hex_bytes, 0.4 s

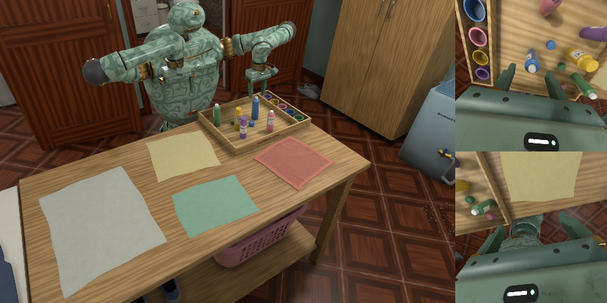R -201 585 1070, 0 100 0, -85 0 -53, 110. L 139 647 1194, 1 100 -1, -84 0 -54, 61. Base. Camera 795, 0 64 77, 100 0 0

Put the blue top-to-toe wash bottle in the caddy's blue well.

8008008008008008000007F5816A5C80080080078E800800800
